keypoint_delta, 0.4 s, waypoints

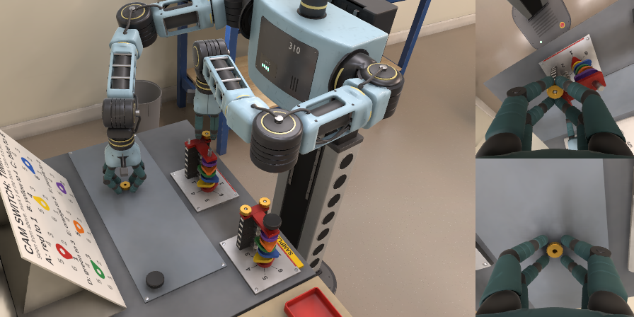R -210 864 869, 0 100 0, -97 0 -23, 18, tips 19 -17 131, 19 17 131, -19 17 131, -19 -17 131. L -14 746 951, 0 100 0, 4 0 -100, 0, tips 19 8 132, 19 -9 132, -19 -7 131, -19 7 131. Camera 887, 6 65 75, 100 -9 0

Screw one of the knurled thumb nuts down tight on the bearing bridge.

R499500500506500500497500499t500501500i500500500m500500500r500500500 L500500504487500511513500489t499478486i500532478m500531479r500469479
